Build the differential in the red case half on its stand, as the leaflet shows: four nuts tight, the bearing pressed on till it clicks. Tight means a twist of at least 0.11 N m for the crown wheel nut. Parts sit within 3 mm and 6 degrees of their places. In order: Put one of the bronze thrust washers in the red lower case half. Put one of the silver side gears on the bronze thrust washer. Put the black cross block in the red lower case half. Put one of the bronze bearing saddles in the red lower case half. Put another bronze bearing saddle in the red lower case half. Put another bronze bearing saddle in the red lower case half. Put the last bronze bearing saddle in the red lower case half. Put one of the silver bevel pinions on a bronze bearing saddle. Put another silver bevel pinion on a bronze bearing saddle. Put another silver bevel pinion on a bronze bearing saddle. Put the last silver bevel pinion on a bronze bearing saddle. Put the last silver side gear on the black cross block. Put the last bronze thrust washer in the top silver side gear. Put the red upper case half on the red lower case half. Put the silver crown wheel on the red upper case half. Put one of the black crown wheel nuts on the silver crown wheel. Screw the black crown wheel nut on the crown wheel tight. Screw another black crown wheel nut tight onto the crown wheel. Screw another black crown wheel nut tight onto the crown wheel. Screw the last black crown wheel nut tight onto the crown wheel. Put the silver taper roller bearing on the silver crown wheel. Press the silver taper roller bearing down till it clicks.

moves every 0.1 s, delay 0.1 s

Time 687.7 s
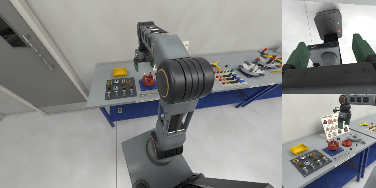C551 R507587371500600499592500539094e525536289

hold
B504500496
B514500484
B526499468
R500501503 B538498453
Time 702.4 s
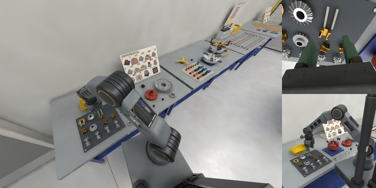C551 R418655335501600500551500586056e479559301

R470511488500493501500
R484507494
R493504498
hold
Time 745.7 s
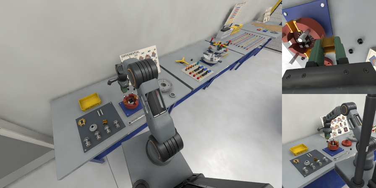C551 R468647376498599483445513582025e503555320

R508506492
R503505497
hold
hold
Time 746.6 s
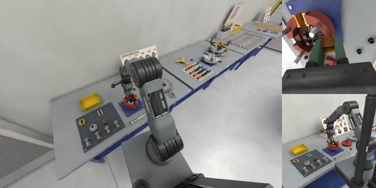C551 R473650372499598482444514581025e505553318

R500504500
R500504500
R501502500
R502501500
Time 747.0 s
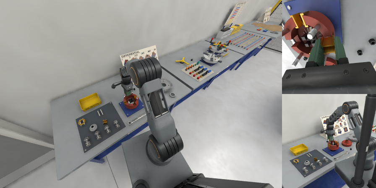C551 R474651372499598482444515581025e505554319

R502500500
R503500500
R503500500501500500500
R502500499504500499500
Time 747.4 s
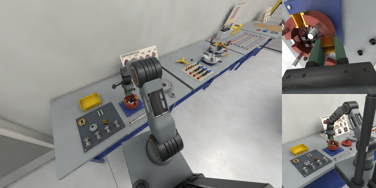C551 R474651371498598482443514581025e506554319

R502501499507500499500
R502503499508500499500
R501504499508500499500
R500505499507500499500
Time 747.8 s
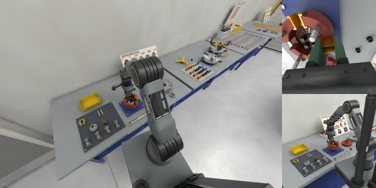C551 R474652371499600493443505582025e506551316

R500505500506500499500
R500505500
R500505500
R500505500
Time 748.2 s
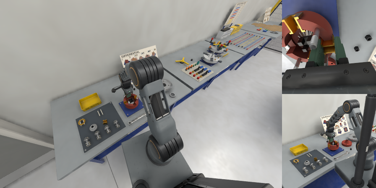C551 R474654371500600499444500583025e505551314

R500505500
R500505500
R500505500
R500504500
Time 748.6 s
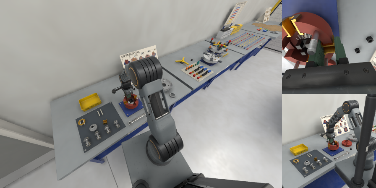C551 R474657371500600499444500583025e505551315

R500503500
hold
hold
R500501500500500500512
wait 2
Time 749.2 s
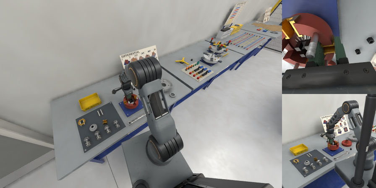C551 R474658371500600499444500583025e504552316

hold
hold
hold
R500498500
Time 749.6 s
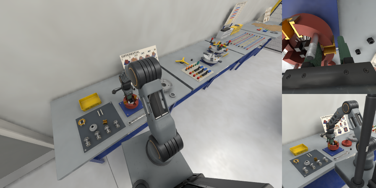C551 R474658371500600499444500583037e504552316

R500496500
R500490500
R500481500
R500474499
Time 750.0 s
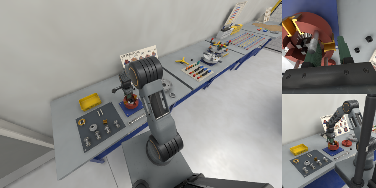C551 R474655371500600499444500583037e505551315

R499469498500499500500
R495471494500496500500
R489479487500490499500
R480489478500484499500
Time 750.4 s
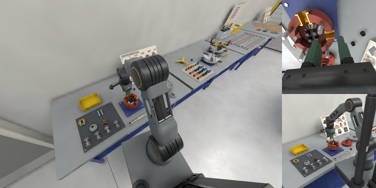C551 R472643369500600500440500580037e507547309

R472499468500478500500
R467507462500473500500
R464514458500470500500
R463520458500470500500
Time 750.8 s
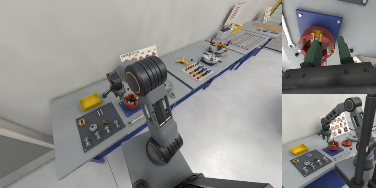C551 R462642356501600500419500558037e504544302

R464524458499470500500
R464525457499470500500
R464525458500471501500
R467523462500473501500
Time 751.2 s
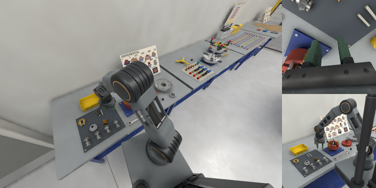C551 R444653335501600500400501510037e495547298

R473519469500478501500
R481513478500484501500
R489508487499491500500
R495504495499497500500
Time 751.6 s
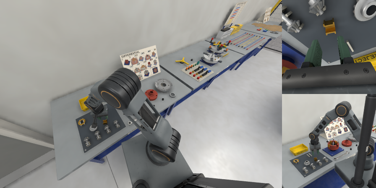C551 R434660324500600501402500481037e486551295

R499501499500499501500
hold
R500500500
hold
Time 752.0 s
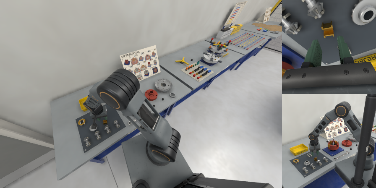C551 R433661322500600500403500478037e485551295

R500501498
R502503495
R503508493
R502515495
R501520497
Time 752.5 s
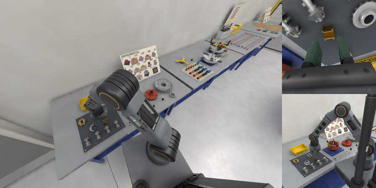C551 R433663320500600500402500478037e485551294

R500521499
R500518500
R500511500
R500505500
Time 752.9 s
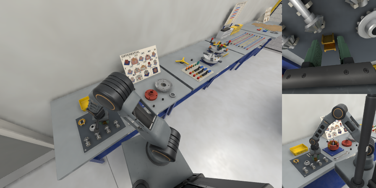C551 R434672320500600500402500478037e480555296

hold
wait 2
R501500500500500500463
hold
R500500500
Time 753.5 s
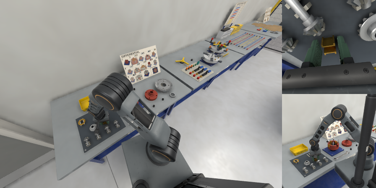C551 R434673320500600500402500478037e480556297

hold
hold
hold
R500499500
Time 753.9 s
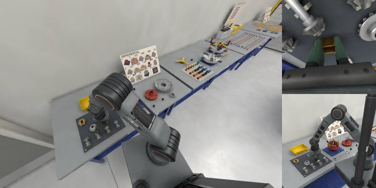C551 R434673320500600500402500478025e480556297

R500496500
R500489500
R500478500
R503467501500502500500
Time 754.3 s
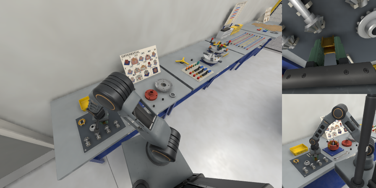C551 R434669320500600500402500478025e481555296

R508458504500505500500
R518453510501511501500
R531452517501519502500
R542456523502526503500
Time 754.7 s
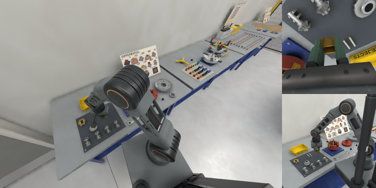C551 R439651323498600501400498491025e493546292

R550465527503531503500
R553476529504533502500
R555488530505534501500
R555496530505534501500
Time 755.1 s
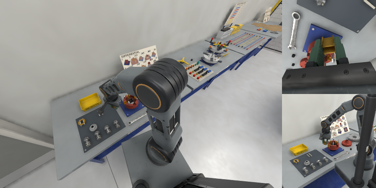C551 R461637335495600508407493537025e512537286

R554499529505534501500
R549503526505530500500
R539511520504523499500
R526519514503516499500
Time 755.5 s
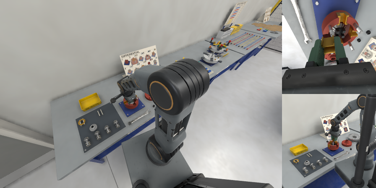C551 R483638346500599516434488574025e520536284

R513525508502509500500
R505524503
R501516501
R501508500
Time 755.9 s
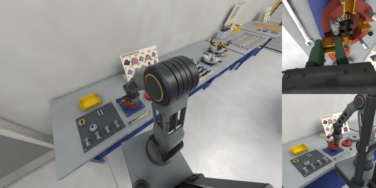C551 R488647349502598518443486581025e518537289

hold
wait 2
R500501500
R501503500
R501504500500501500500
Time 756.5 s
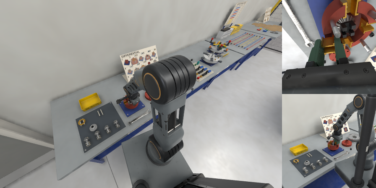C551 R488649349502598518443486581025e517538291

R501504500
R500503500
R500503500
R499503500
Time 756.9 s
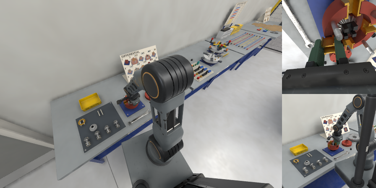C551 R489651349502598518444486581025e516538292

R498502500
R498500501
R498500501
R498500500498500500500
